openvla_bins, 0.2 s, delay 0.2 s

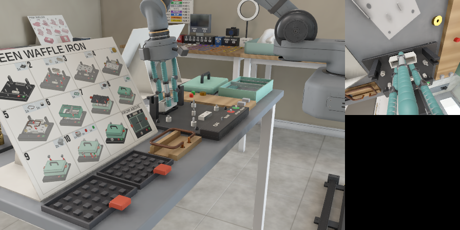R -13 -49 1131, 13 94 30, -3 -30 95, 38. Base. Camera 355, 0 -95 -31

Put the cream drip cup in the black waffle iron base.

127 129 128 129 126 133 59 128 128 128
